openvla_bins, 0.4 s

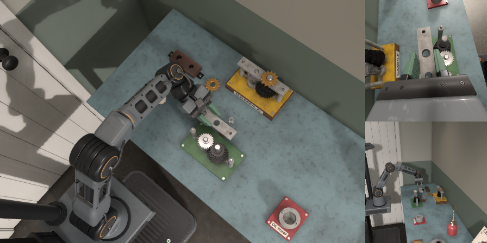R 90 -14 1123, 68 66 33, -65 75 -16, 34. Base. Camera 1251, -10 -29 -95

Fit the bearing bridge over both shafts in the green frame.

127 140 125 128 128 128 1 128 128 128
